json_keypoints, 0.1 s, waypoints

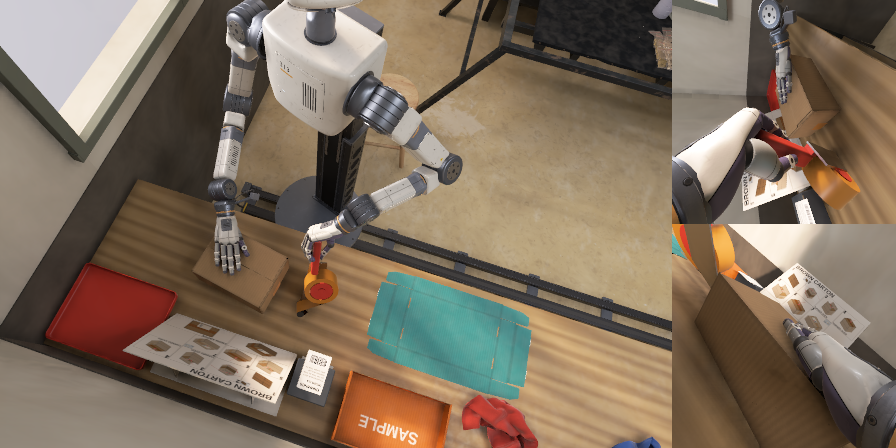R 502 20 848, 31 33 -89, 61 64 46, 29, tips 56 104 74, 27 143 98, 4 153 102, -17 145 98, -40 123 85. L 380 263 1010, 57 25 -78, -40 92 0, 14, tips 19 -31 124, 18 -62 126, 3 -59 126, -12 -51 120, -28 -56 109. Base. Camera 708 496 2241, -34 -19 -92, -61 79 6
{"right": {"points": [464.9, -20.0, 954.7, 487.4, 3.8, 836.7, 517.6, 35.5, 859.1], "thumb": [55.7, 103.9, 74.4], "index": [26.6, 143.0, 97.8], "middle": [4.2, 153.2, 102.1], "ring": [-17.5, 144.9, 97.9], "little": [-40.0, 122.6, 85.2]}, "left": {"points": [311.4, 233.1, 1103.2, 373.4, 278.8, 1009.6, 387.2, 247.3, 1009.6], "thumb": [19.2, -31.2, 123.6], "index": [18.2, -62.0, 125.7], "middle": [3.4, -59.2, 125.7], "ring": [-12.0, -50.7, 119.8], "little": [-27.9, -56.4, 109.4]}, "base": [0.0, 0.0, 0.000]}

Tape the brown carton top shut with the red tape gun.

{"right": {"points": [466.1, -20.2, 949.0, 486.5, 2.0, 830.2, 517.3, 34.7, 852.1], "thumb": [56.1, 103.8, 75.0], "index": [27.7, 146.0, 91.7], "middle": [4.2, 151.2, 104.8], "ring": [-17.4, 145.7, 96.2], "little": [-40.0, 122.5, 85.4]}, "left": {"points": [376.4, 260.1, 1148.8, 413.2, 288.5, 1037.7, 421.7, 269.4, 1037.6], "thumb": [14.8, -67.8, 105.6], "index": [20.0, -35.6, 114.3], "middle": [4.3, -48.7, 120.9], "ring": [-11.8, -50.0, 119.5], "little": [-27.9, -56.4, 109.5]}, "base": [-0.1, 0.2, -0.001]}
